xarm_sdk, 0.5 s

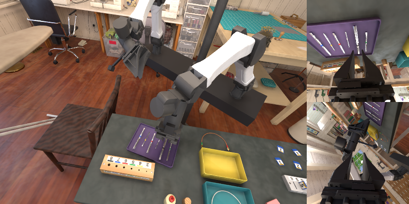R 495 -26 201, 22 95 -24, -78 2 -63, 28. L 551 207 53, 38 17 -91, -40 91 0, 20. Camera 821 329 547, -55 -43 -72, -69 72 9
right.set_servo_cartesian([494.8, -25.8, 201.3, -110.9, 47.8, -28.9])
right.set_gripper_position(319)
left.set_servo_cartesian([551.2, 206.9, 53.1, 180.0, 24.6, -156.2])
left.set_gripper_position(228)

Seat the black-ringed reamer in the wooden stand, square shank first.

right.set_servo_cartesian([511.0, -7.1, 212.0, -103.8, 33.3, -21.4])
left.set_servo_cartesian([551.1, 206.9, 53.1, 180.0, 24.6, -156.2])
